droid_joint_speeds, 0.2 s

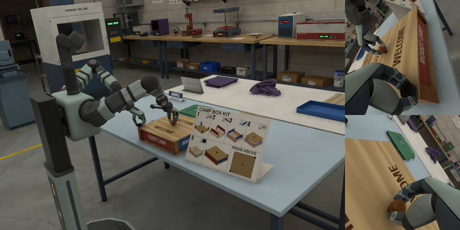R joints 120 32 47 101 35 10 -37, 575 -144 919, 2 2 -100, 96 27 2, 20, tips 13 22 104, 21 52 105, 6 55 105, -8 36 47. L joints 122 23 50 123 27 15 -46, 428 9 908, 0 0 -100, -65 76 0, 19, tips 14 -21 104, 20 -54 105, 4 -50 104, -8 -36 47. Torso joints 706. Base. Camera -476 -1592 1613, 55 76 -34, 78 -61 -10

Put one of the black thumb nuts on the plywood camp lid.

[0.00, -0.01, 0.00, -0.01, 0.00, 0.00, 0.00, 0.94, 0.000, 0.000, 0.000, 0.000, 0.000, 0.000, 0.000, 0.000, 0.000, 0.000, 0.000, 0.000, -0.07, 0.14, -0.07, -0.20, -0.32, -0.51, -0.88, 0.95, -0.009, 0.033, 0.021, 0.004, -0.016, 0.005, 0.004, -0.017, 0.009, 0.000, -0.009, -0.008, 0.000, 0.000, 0.000, 0.00]
